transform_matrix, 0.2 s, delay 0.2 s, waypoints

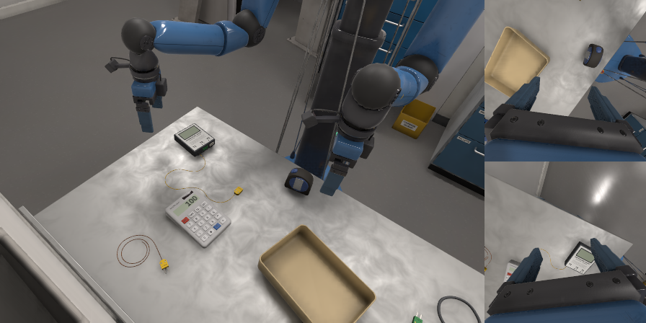R 486 -440 129, 2 -1 -100, -94 -34 -2, 94. L 513 52 183, 3 -3 -100, -100 -5 -3, 94. Base. Camera 996 5 688, -63 -21 -75, -39 92 7
right matrix: 0.343 -0.939 0.024 0.486 -0.939 -0.343 -0.008 -0.440 0.016 -0.019 -1.000 0.129; gripper: 0.094
left matrix: 0.050 -0.998 0.032 0.513 -0.998 -0.051 -0.029 0.052 0.031 -0.031 -0.999 0.183; gripper: 0.094
base: 0.000 0.000 0.000

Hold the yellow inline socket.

right matrix: 0.343 -0.939 0.024 0.486 -0.939 -0.343 -0.009 -0.439 0.017 -0.019 -1.000 0.130
left matrix: 0.050 -0.998 0.033 0.513 -0.998 -0.051 -0.030 0.053 0.032 -0.031 -0.999 0.183
base: 0.021 -0.054 0.069
